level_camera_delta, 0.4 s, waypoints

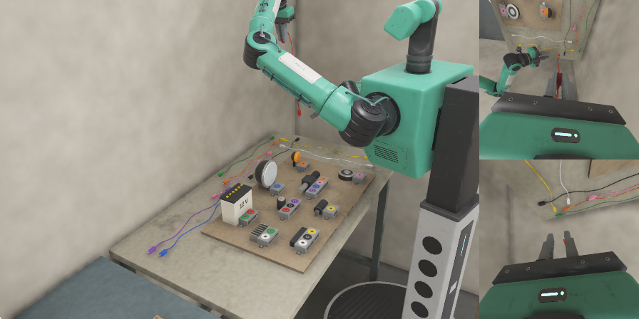R 306 704 1773, -58 67 47, -63 0 -77, 22. L 155 332 1692, 15 97 19, -78 0 63, 11. Base. Camera 1740, -3 46 89, 100 6 0

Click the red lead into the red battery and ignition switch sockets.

R503499504502499503499 L510490503500500500489 B500500500
